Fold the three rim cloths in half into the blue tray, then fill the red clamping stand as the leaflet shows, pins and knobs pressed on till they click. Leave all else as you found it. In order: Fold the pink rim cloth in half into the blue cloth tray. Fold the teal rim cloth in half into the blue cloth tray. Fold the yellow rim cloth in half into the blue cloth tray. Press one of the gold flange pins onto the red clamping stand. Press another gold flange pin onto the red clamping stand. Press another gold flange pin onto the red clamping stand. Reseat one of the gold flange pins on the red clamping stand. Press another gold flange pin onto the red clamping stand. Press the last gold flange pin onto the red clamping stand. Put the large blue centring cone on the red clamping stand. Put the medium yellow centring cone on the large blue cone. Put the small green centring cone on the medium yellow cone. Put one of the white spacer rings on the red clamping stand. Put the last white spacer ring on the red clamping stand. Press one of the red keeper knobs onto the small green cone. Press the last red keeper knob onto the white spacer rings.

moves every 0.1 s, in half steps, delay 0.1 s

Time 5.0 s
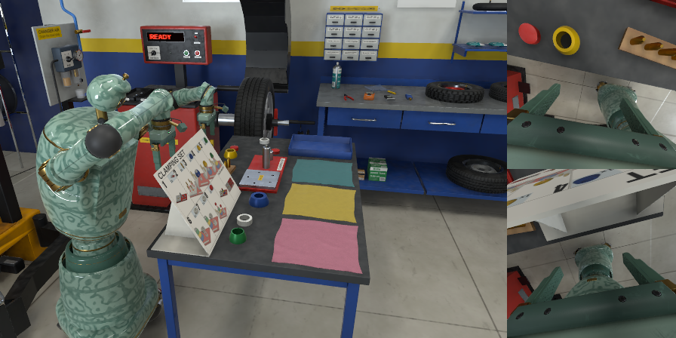C525 R420631560500600500478500402110e397585492 L448649668499600500478499402110e401615718

hold
B499497500
B498491500
B495481500
R497498497 L497496497 B493472500
B491463500
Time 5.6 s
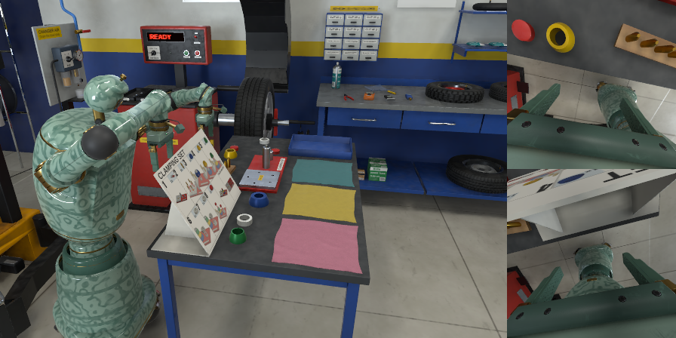C525 R418631555500600500478499402110e395585488 L446650664499600499478499402110e399615715

B489455500
B487449500
B485444500
B485441500
R498500499 B484439500
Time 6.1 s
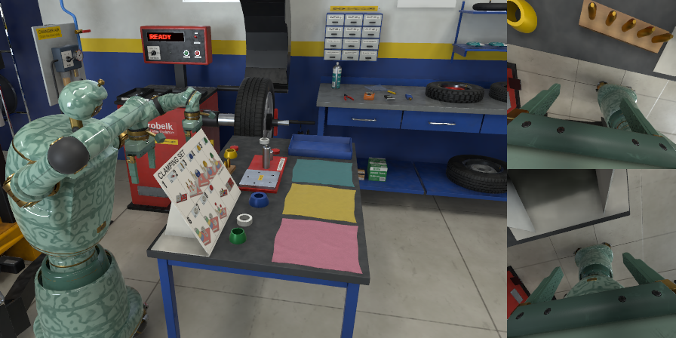C525 R406631532500600500478500402110e384585467 L433649640499600500478499402110e388615693

B484438500
B485440500
B486443500
B487448500
B488454500
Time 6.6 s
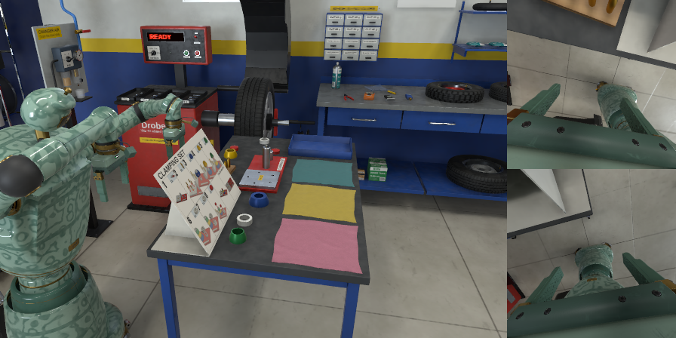C525 R391631504500600500478500402110e369585438 L419649612499600500478500402110e373615665

B490462500
B492471500
B495480500
L501502503 B498490500
B500493504
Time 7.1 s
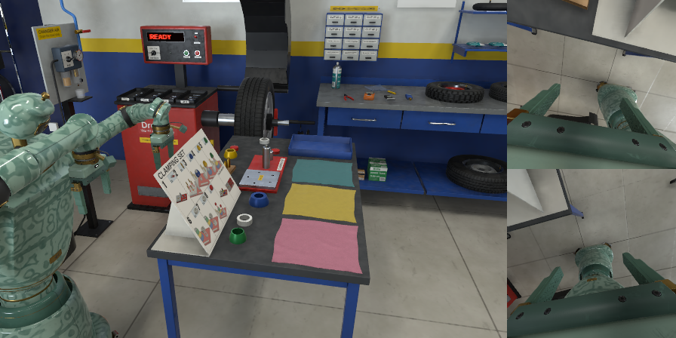C525 R384631489500600500478500402110e361585422 L411649597499600500478500402110e364615648

B500487513
B500475526
B501463538
B502453549
B503445558
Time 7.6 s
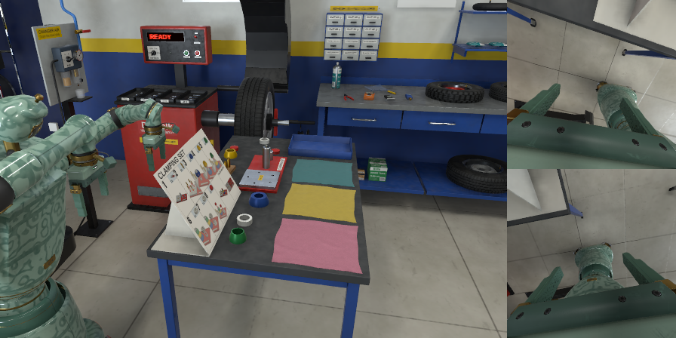C525 R384631485500600500486500401110e365585417 L402649596499600499486499401110e354615643

B504438565
B505433569
B505432571
B504433570
B503436567
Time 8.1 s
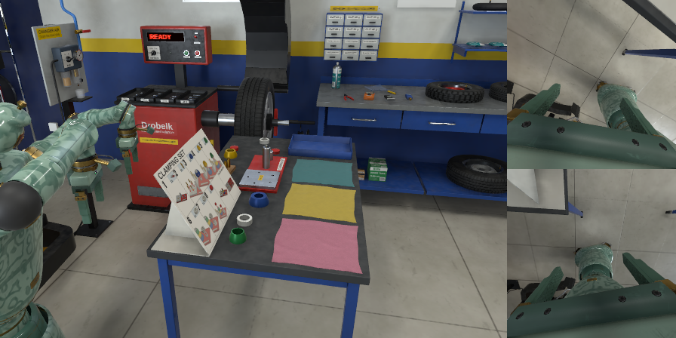C525 R387631476500600500510500401110e385585406 L379649588499600499510500401110e321615623

B503441561
B503449552
B502459542
B501471530
B500484517
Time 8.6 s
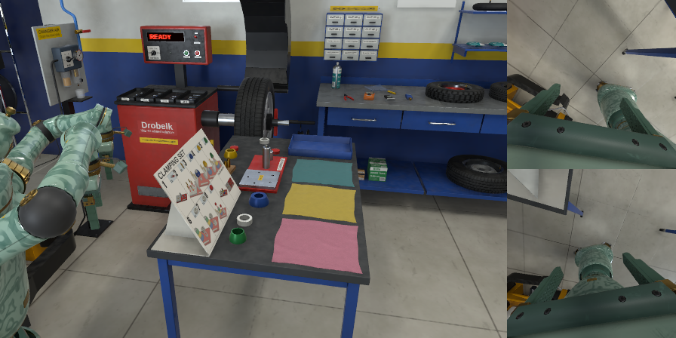C525 R391631470500600500529500404110e403585400 L362649577499600499529500404110e297615600

hold
hold
hold
hold
B500500500
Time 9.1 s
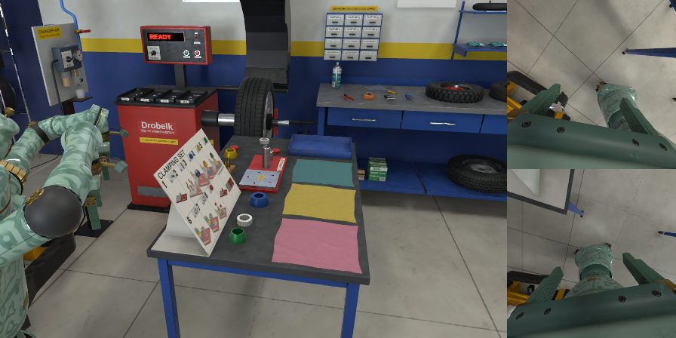C525 R392631469500600500531500405110e406585399 L360649577499600499531499405110e294615596

B500497504
B500491510
B500483517
B501475525
B501468532
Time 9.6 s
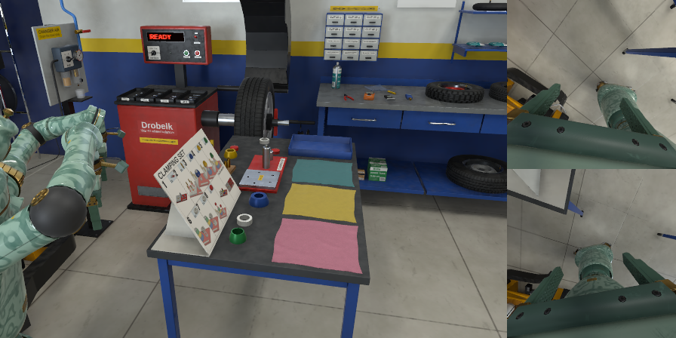C525 R392631468500600500534500406110e409585399 L357649574499600499534499406110e291615592

B502461539
B502454546
B502448553
B503443558
B504438563
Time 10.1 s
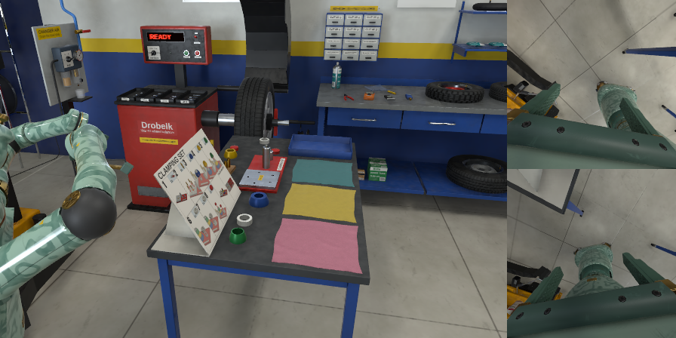C525 R397631463500600500549500413110e423585397 L345649562500600499549499413110e278615571

B504433567
B505430570
B505428573
B505426575
B505425576
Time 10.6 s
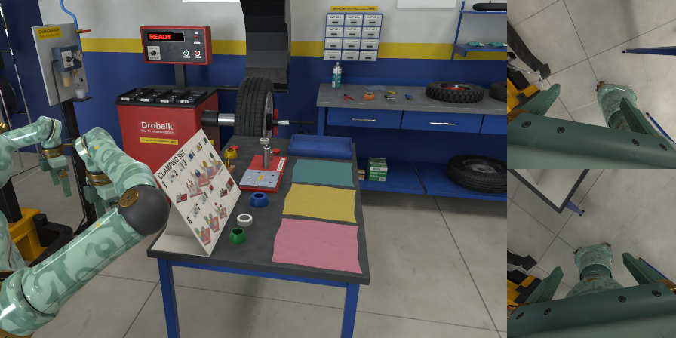C525 R406631457500600500569500427110e447585399 L332649540500600499569499427110e264615533

B506425576
B505425575
B505427574
B505429571
B505432568
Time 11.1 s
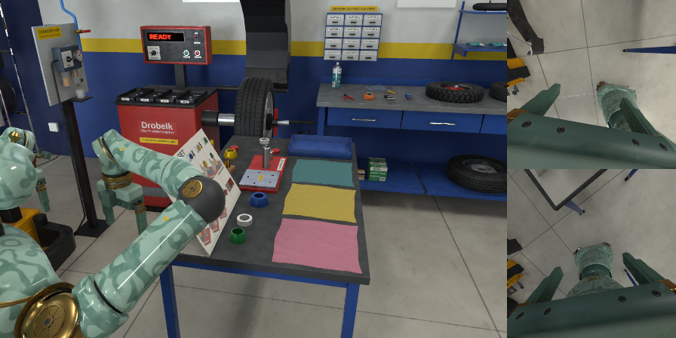C525 R417631453500600500586500449110e472585408 L323649513500600499586499449110e260615488

B504436565
B503440560
B503445555
B503451549
B502458543
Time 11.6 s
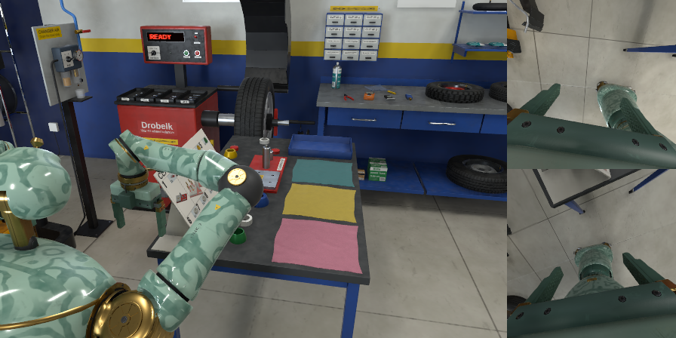C525 R427631451500600500595500468110e491585421 L322649490500600499595499469110e266615451

B501465536
B501472529
B500479521
B500486513
hold
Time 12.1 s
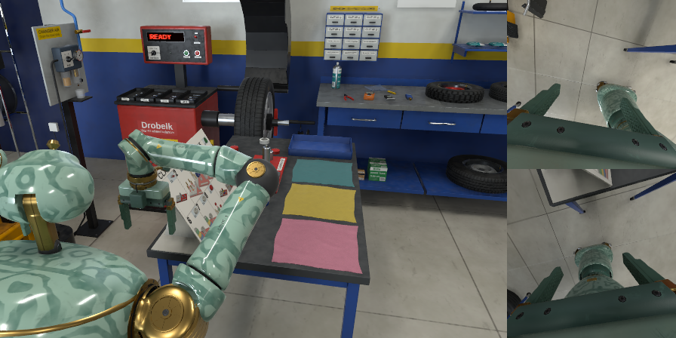C525 R432631452500600500598500479110e499585429 L323649478500600499598500479110e273615431

B500495501
B500489500
B500479500
B500470500
B500462501
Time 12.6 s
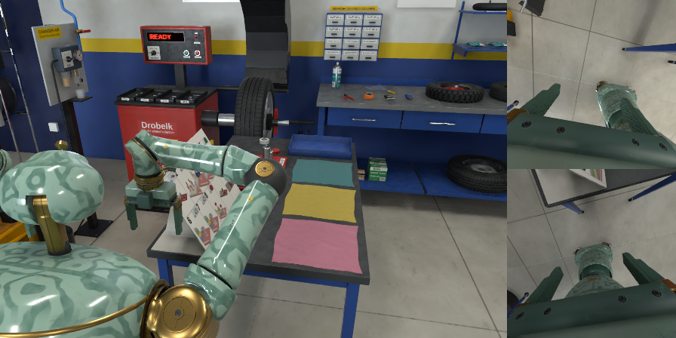C525 R438631451500600500598500480110e505585429 L329649477501600499598499480110e278615429

B500455501
B500448501
B500441501
B500436502
B500432502
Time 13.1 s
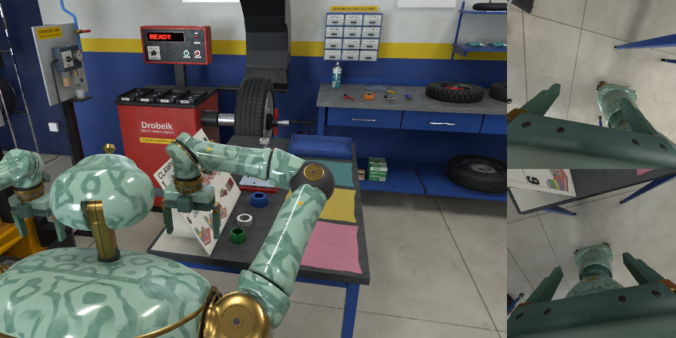C525 R463631445500600500598500480110e528585424 L354649471501600499598499480110e302615423

B500428501
B500426501
B500426502
B500426502
B500428501
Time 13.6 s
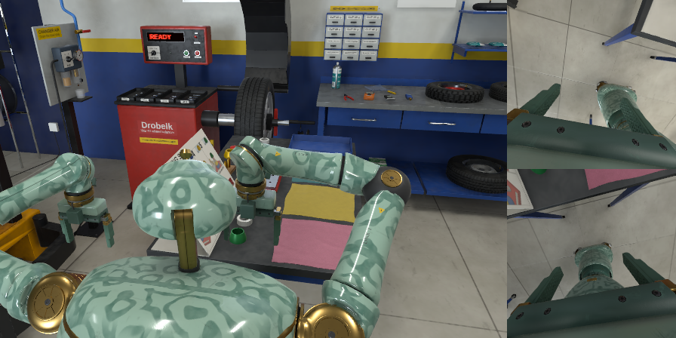C525 R499631438500600500598500481110e564585417 L390649463500600499598500481110e337615415

B500430501
B501434501
B501439502
B500445501
B500451501
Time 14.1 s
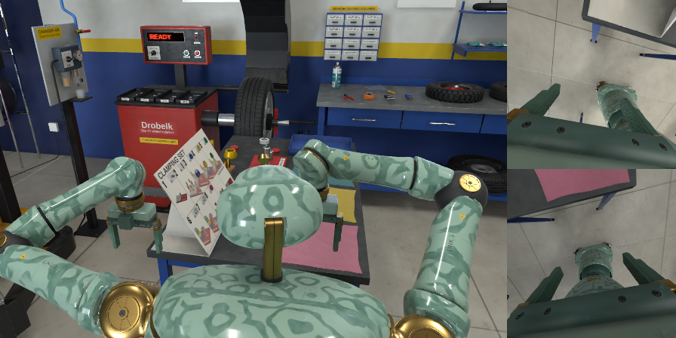C525 R533631432500600500598500481110e598585411 L424649456500600499598500481110e372615408

B500459501
B500467501
B500476500
B500484500
hold
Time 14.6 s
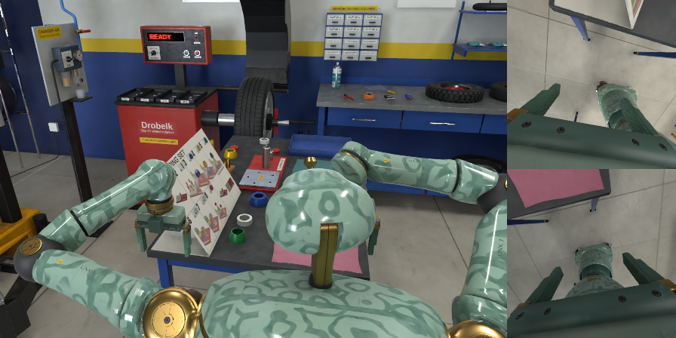C525 R550631428500600500598500481110e618585407 L441649452500600499598500481110e391615403

B500496504
B500493509
B500487516
B500481523
B501475530
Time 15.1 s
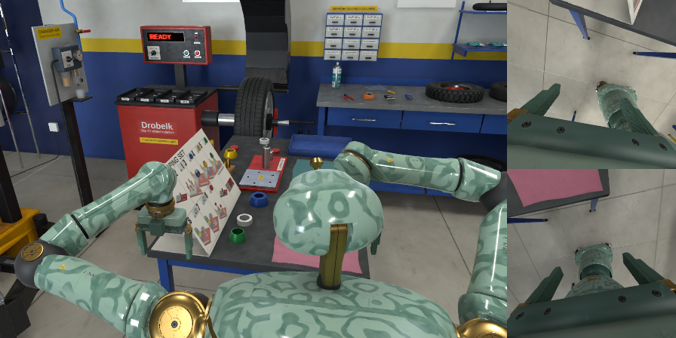C525 R551631428500600500599500484110e620585409 L442649449500600499599499485110e394615399

B501469537
B501464543
B502458549
B502453555
B503449560
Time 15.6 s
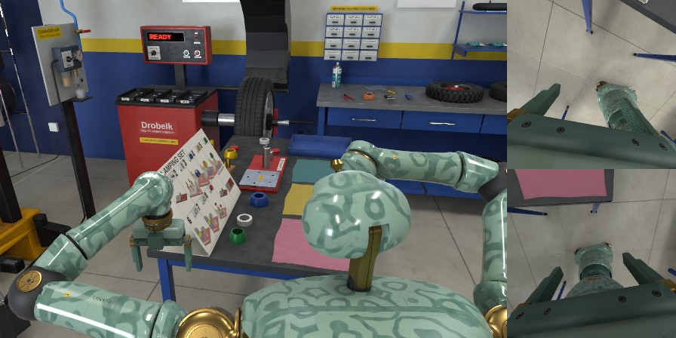C525 R554631430500600500600500499110e625585420 L443649434501600499600499500110e402615379

B503445565
B504441570
B504437574
B505434578
B505432581
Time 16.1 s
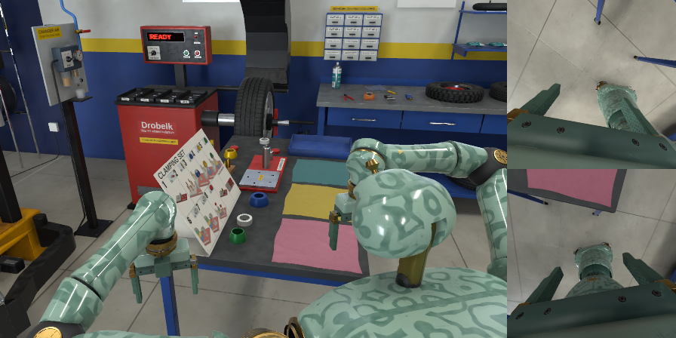C525 R559631434500600500597500524110e630585441 L450649410501600499597499524110e423615348

B505430584
B505428586
B506426588
B506425588
B506424589
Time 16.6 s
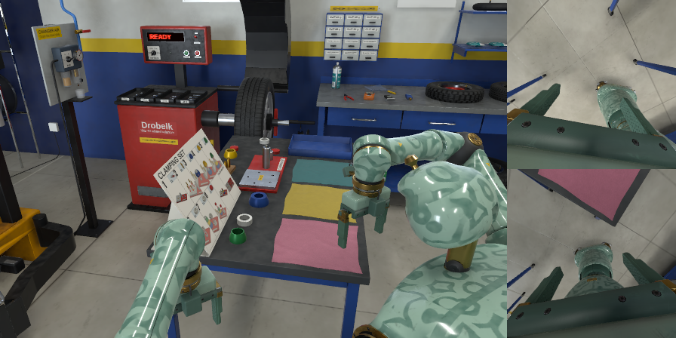C525 R563631440500600500585500552110e629585468 L467649384501600500585499553110e459615318

B506425589
B506426588
B506426587
B506428585
B505430583
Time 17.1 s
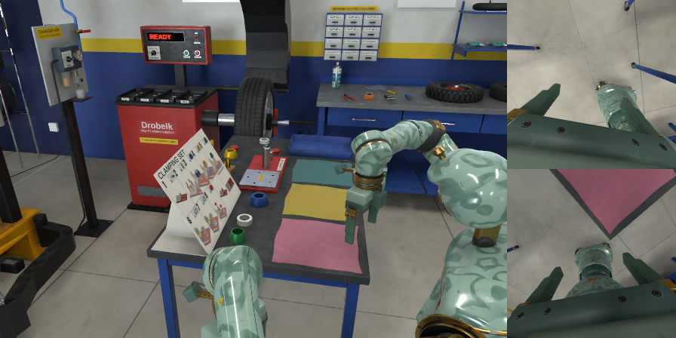C525 R566631448500600500564500576110e619585495 L491649364501600500564499577110e505615299

B505432580
B505435577
B504438573
B503442569
B503446564
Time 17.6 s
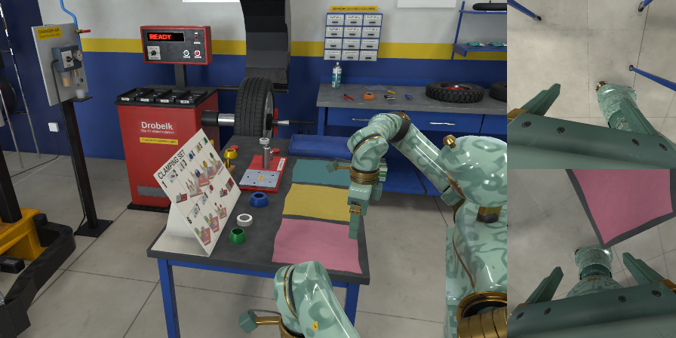C525 R566631455500600500541500591110e603585515 L517649354501600500541499591110e550615295

B503450559
B503455554
B502460548
B501465541
B501470535
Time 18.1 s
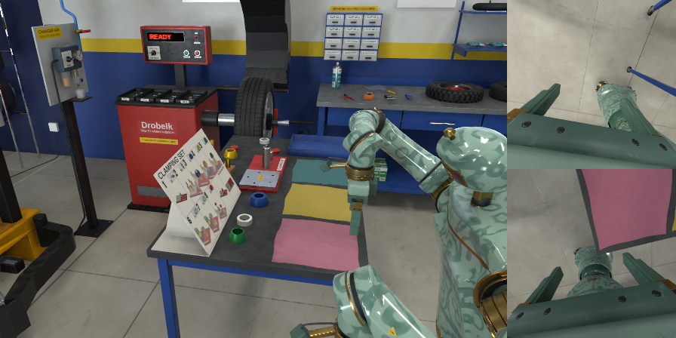C525 R564631459500600500522500598110e589585526 L537649351501600500522499598110e582615300

B501476528
B500482522
B500487515
B500493508
hold
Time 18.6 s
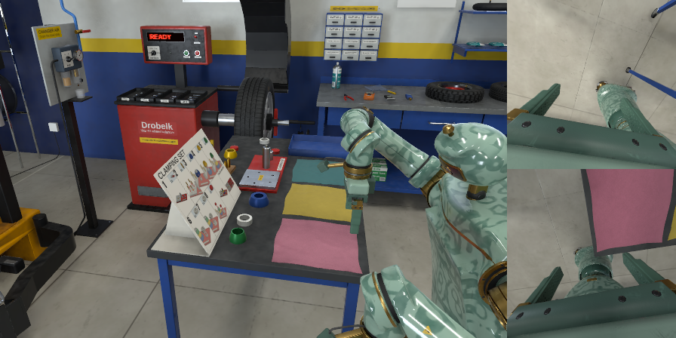C525 R563631461500600500514500599110e581585531 L545649351501600500514499599110e596615304

hold
hold
hold
hold
hold
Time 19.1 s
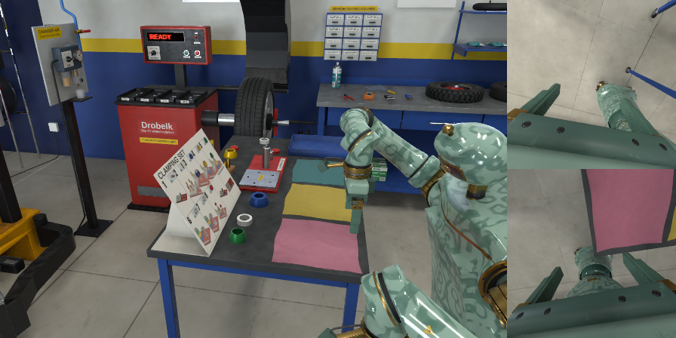C525 R563631461500600500514500599110e581585531 L545649351501600500513499599110e597615305

R463496521502502510500
R428494543503502519500
R410492555504502521500
R408492554504502521500
R406490554505504524500
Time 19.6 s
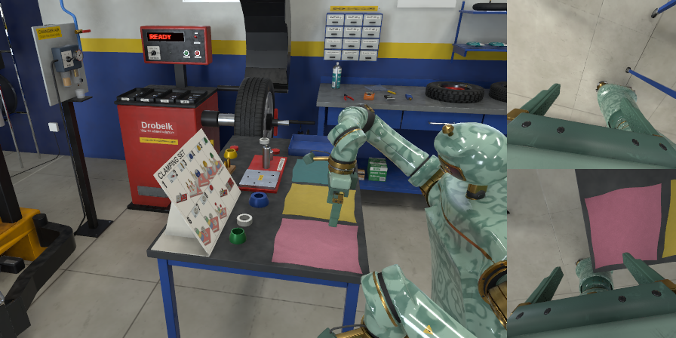C525 R549630469489599502515499599110e583585534 L545649351501600500514499599110e596615305

R406490554505504524500
R408490554505504524500
R408490554505504524500
R408490554505502524500
R408490554505502524500
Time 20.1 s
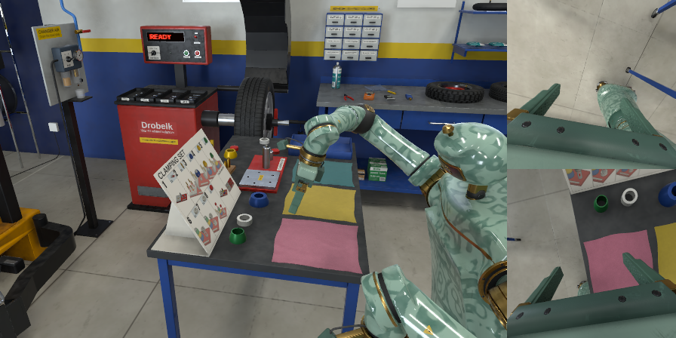C525 R525627483470595506518499598110e584586537 L545649351501600500514499599110e596615305

R408490554505504524500
R408490554505504524500
R408490554505502524500
R408490553505502524500
R408488553505504524500
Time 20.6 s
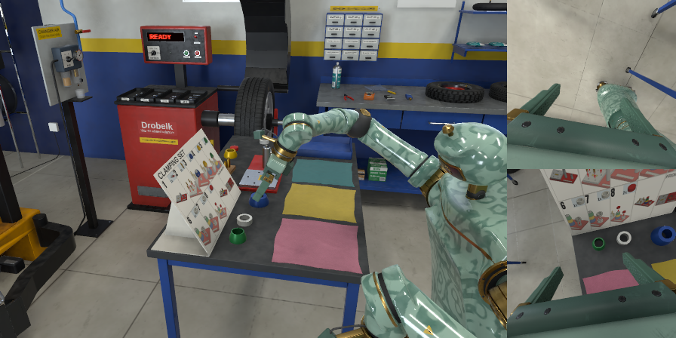C525 R501625496452587511521500598110e582589537 L545649351501600500514499599110e596615305

R414490551505504524500
R445492533504502517500
hold
R499498502
hold
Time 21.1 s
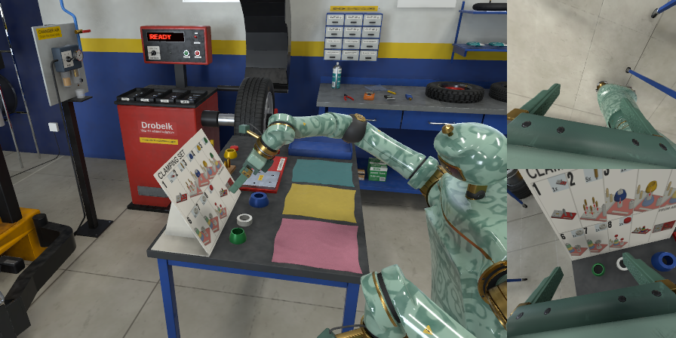C525 R487623504442580514523500597110e579593535 L545649351501600500514499599110e596615305

B500499500
B500492499
B499480496
R502498505 B497466494
B496454492
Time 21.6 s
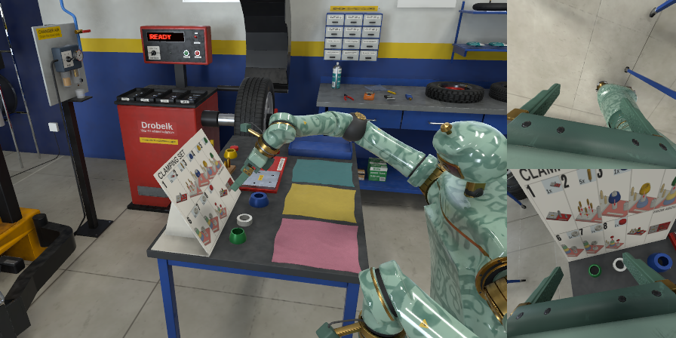C525 R488623510442580515524499597110e580593539 L545650357501600501514499599110e597615309

B496445490
B496441489
B496441489
B496446490
B497454492
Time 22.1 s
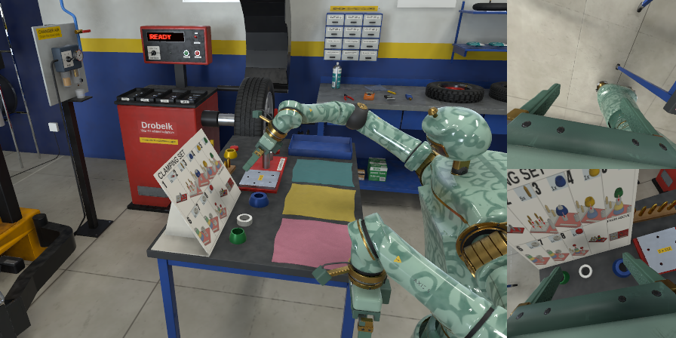C525 R497623546442580516527500596110e590593569 L549649390501600500518500598110e598615338

B498466494
B499480496
hold
hold
hold
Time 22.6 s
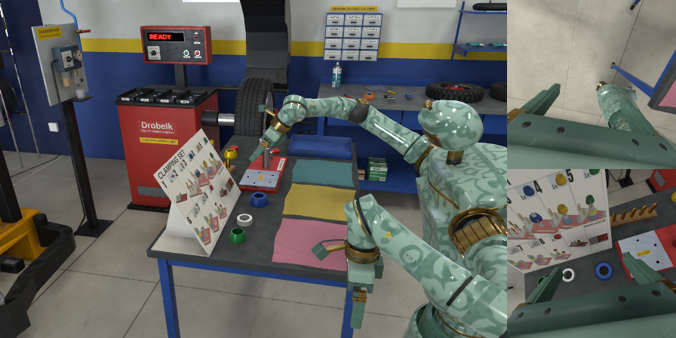C525 R502623560442580517528500596110e596593585 L551649403501600500519500598110e600615354

hold
hold
hold
hold
R514512478499500493494 L511502541500500500494
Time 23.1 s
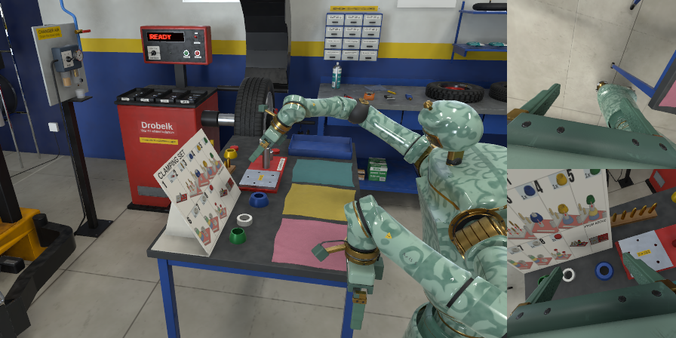C525 R502623559442580517529500596110e596593585 L551649403501600500519499598110e600615354

R525528456495498485489 L522504583500500500489
R530536445495498481500 L526506602500502500500
R530534445495498481494 L526506602500502500494
R530532443495498481500 L526506602
R532534444493498480495 L528506603502502501495
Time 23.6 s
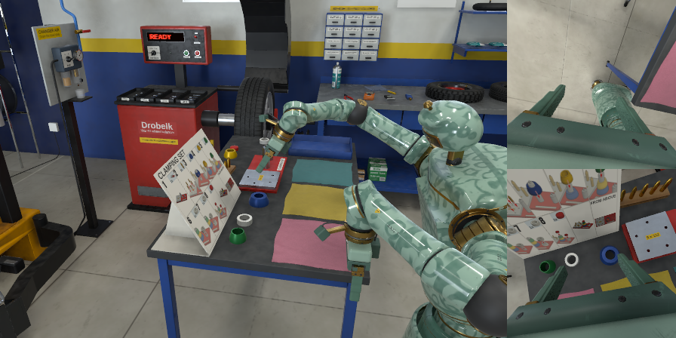C525 R508630548454587514527499596093e593593581 L556651424501600499520501598093e591607360

R531534446493498480500 L528506603
R530532445495498481494 L528504603502502501494
R531532446495498481500 L528504603
R531534446495498481495 L528506605503500499495
R531534446493498480500 L526506604
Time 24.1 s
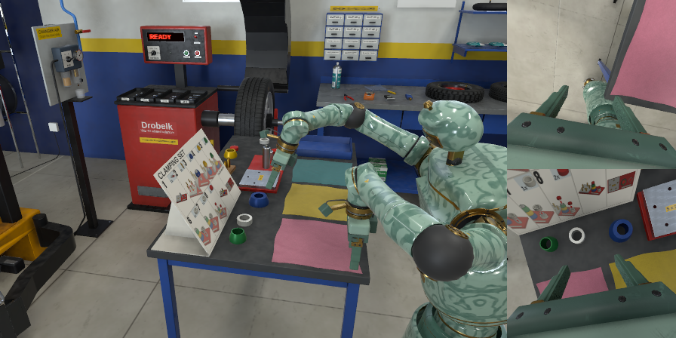C525 R515639534469595509525499597077e589594575 L563652450500600499521501598077e576595377

R530532443493498480494 L526506602503502499494
R530532443494498482500 L528506603
R532532444494498482495 L528504603502502501495
R531530446495498481500 L528504603
R531532446493498480494 L526506602502500501494
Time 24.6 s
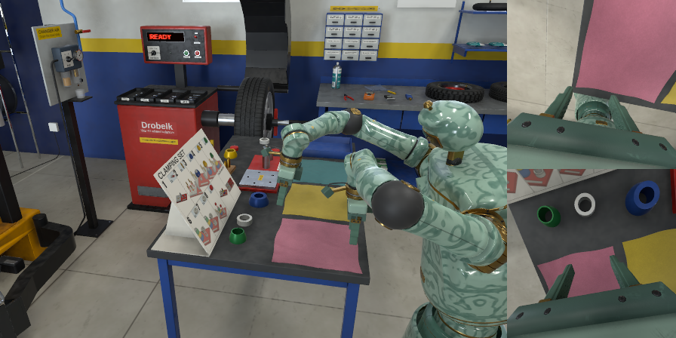C525 R523648519486599504524499597066e584597567 L569654477500600499522501598066e565587404

R530532443495498481500 L526506602
R528528449494500482500 L526506598502502501500
R520518467496500490500 L517502563
L507500525
hold
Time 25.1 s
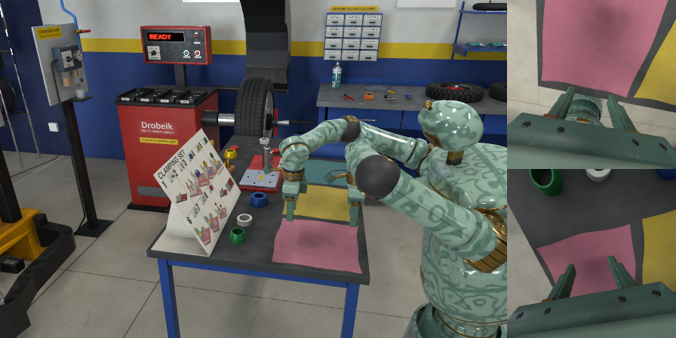C525 R529655508500600500523500597060e581601559 L574655498500600499523501597060e563584429

R501498498
hold
hold
R502498501 L502498501
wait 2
R495534496 L493534495
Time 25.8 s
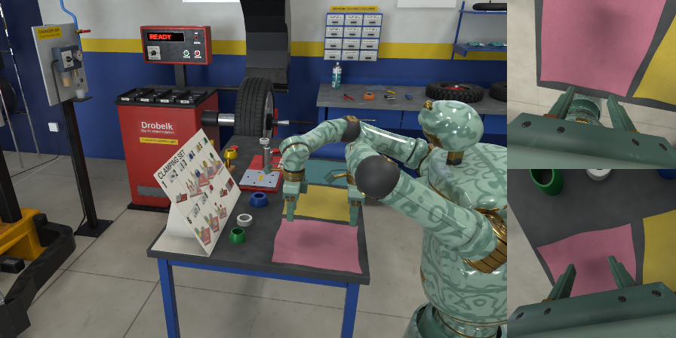C525 R529655508500600500523500597060e581601560 L574655498500600500523500597060e563584429

R487572490 L485570489
R482592486 L480592485
R485584485 L481584488
R493550491 L490550492502500501500
R499518497 L497516497
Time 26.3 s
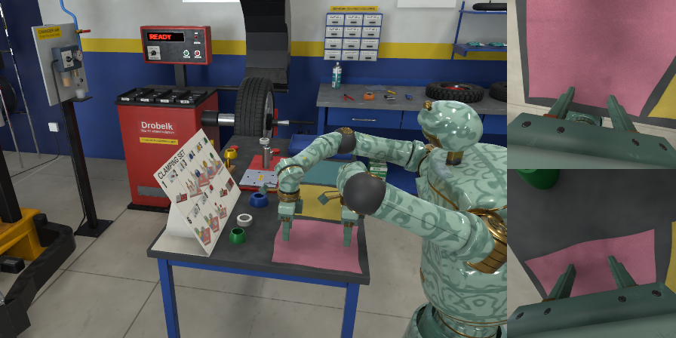C525 R526673506500600500523500597060e578611557 L570673495500600499523501597060e558594429

hold
hold
R501506498 L500510500
R501512498 L502522501
R501516498 L503526499
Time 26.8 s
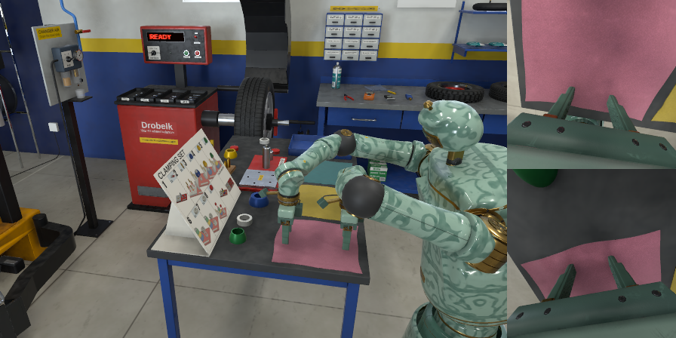C525 R526675505500600500523500597060e577613556 L570675495500600500523500597060e557596428

R502516501 L503524499
R502510501 L500514500
hold
hold
R502508501 L500508500
R502504501501500498494 L500504500500500500494
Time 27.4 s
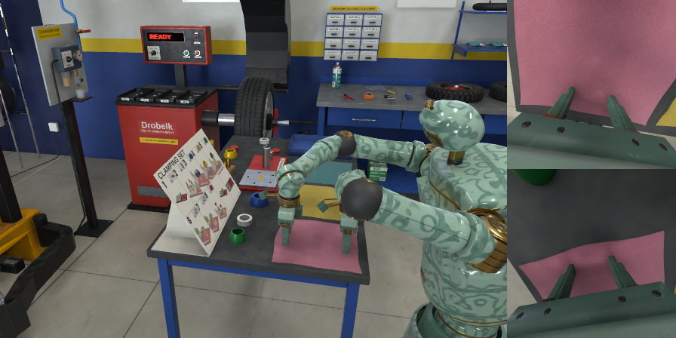C525 R526676505499600500523501597060e577614556 L570677495500600500523500597060e556598429

hold
hold
R502504501
R502504501501500498493 L500504500500500500493
hold
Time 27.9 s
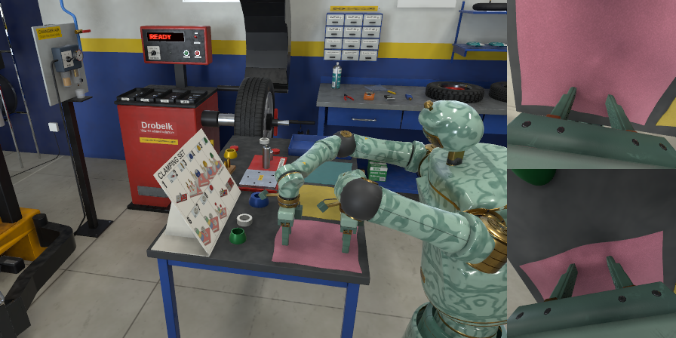C525 R526676505499600500523501597054e577614556 L570677495500600500523500597055e556598429

hold
hold
R502504501500500500494 L500504500500500500493
hold
hold
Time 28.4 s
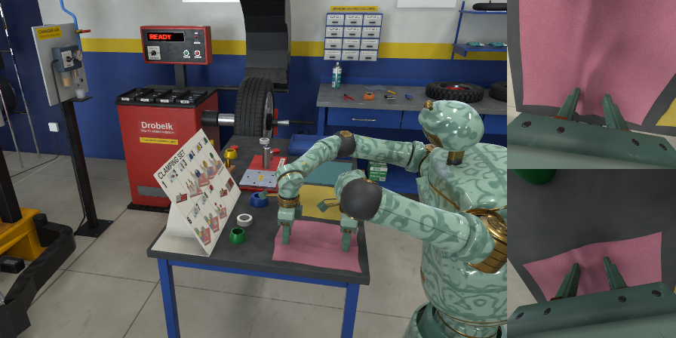C525 R526676505500600499523501597042e577614556 L570677495500600500523500597042e556598429

hold
R502504501503500499493 L502504501500500500494
hold
hold
hold
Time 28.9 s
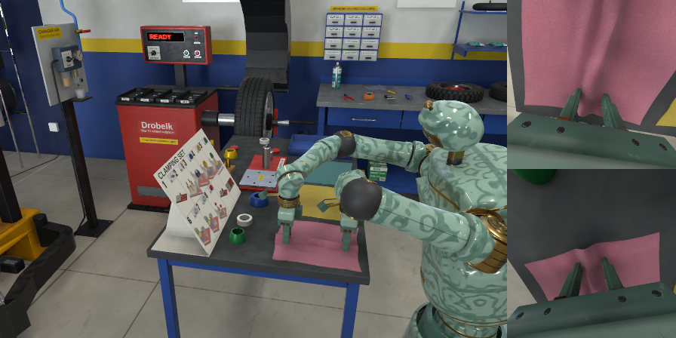C525 R526676505500600500523500597036e577614556 L570677495500600500523500597037e556597429

R502504501500500500494 L500504500501500498493
hold
R501504503
hold
R501504503501500498494 L502504501500500500494
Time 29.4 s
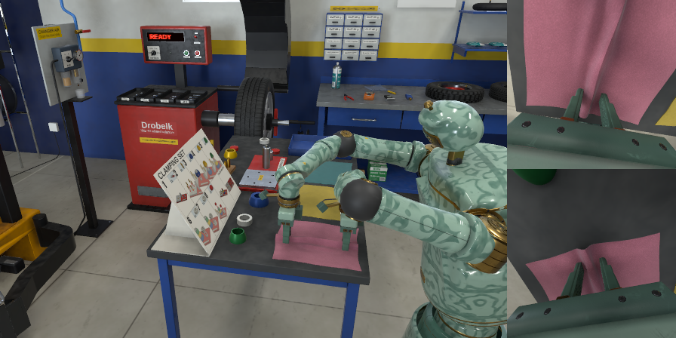C525 R526676505499600500523500597030e577614556 L570677495500600500523500597030e556598429

hold
L502504501
hold
R501504503500500500493 L502504501500500500493
hold
hold
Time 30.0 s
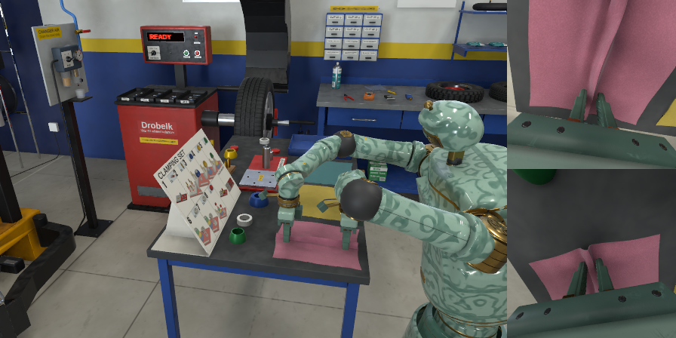C525 R526676505500600500523501597018e577614556 L570677495500600500523500597019e556598429

hold
R502504501503500499494 L502504501500500500493
hold
hold
hold
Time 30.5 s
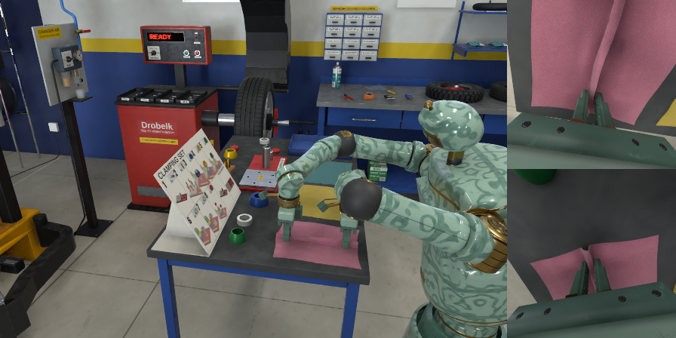C525 R526676505500600500523500597012e577614556 L570677495499600500523500597012e556597429

R501504503500500500496 L502504501501500498496
hold
L500504500500500500497
hold
R501504503501500498495
